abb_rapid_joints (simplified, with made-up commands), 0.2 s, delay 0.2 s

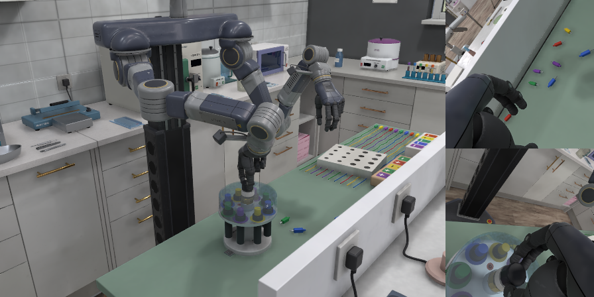R joints 9 85 -88 31 114 -110 -127, 538 -113 188, -1 0 -100, -89 46 0, 26, tips 15 25 124, 24 66 126, 6 65 125, -10 41 66, -21 39 59. L joints 29 36 -6 112 31 -115 -22, 462 281 247, 0 0 -100, -94 34 0, 46, tips 15 -16 125, 24 -77 126, 6 -77 126, -10 -40 66, -21 -39 60. Torso joints 702. Base. Camera 1278 -729 677, -75 54 -38, 59 80 -2
T_ROB_R: MoveAbsJ [9.5,84.5,-87.7,30.7,114.1,-110.5,-127.1], v10, fine, tool0;
T_ROB_R: g_MoveTo 25.9;
T_ROB_R: Set_thumb [15.3,24.7,124.3];
T_ROB_R: Set_index [24.1,65.7,125.7];
T_ROB_R: Set_middle [6.1,65.5,125.1];
T_ROB_R: Set_ring [-9.8,40.5,65.8];
T_ROB_R: Set_little [-21.3,38.7,59.4];
T_ROB_L: MoveAbsJ [28.6,36.4,-5.6,112.0,31.0,-115.3,-21.8], v10, fine, tool0;
T_ROB_L: g_MoveTo 46.4;
T_ROB_L: Set_thumb [14.9,-16.1,124.7];
T_ROB_L: Set_index [23.8,-77.4,125.5];
T_ROB_L: Set_middle [6.2,-77.4,125.6];
T_ROB_L: Set_ring [-9.8,-40.3,66.1];
T_ROB_L: Set_little [-20.9,-38.8,59.7];
Set_torso [702.4];
Set_base [0.0,0.0,0.0];

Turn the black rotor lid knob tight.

T_ROB_R: MoveAbsJ [15.8,84.3,-88.0,38.4,118.4,-102.9,-113.5], v200, fine, tool0;
T_ROB_R: g_MoveTo 6.5;
T_ROB_R: Set_thumb [19.7,63.6,107.6];
T_ROB_R: Set_index [21.0,44.6,117.9];
T_ROB_R: Set_middle [5.1,48.3,116.9];
T_ROB_R: Set_ring [-9.8,40.5,63.3];
T_ROB_R: Set_little [-20.8,39.2,56.9];
T_ROB_L: MoveAbsJ [28.6,36.6,-5.5,112.1,31.0,-115.4,-21.7], v10, fine, tool0;
T_ROB_L: g_MoveTo 46.6;
T_ROB_L: Set_thumb [15.1,-16.2,124.9];
T_ROB_L: Set_index [23.8,-76.9,125.6];
T_ROB_L: Set_ring [-9.9,-40.4,65.2];
T_ROB_L: Set_little [-20.6,-38.6,59.7];
Set_base [0.0,-0.1,0.0];
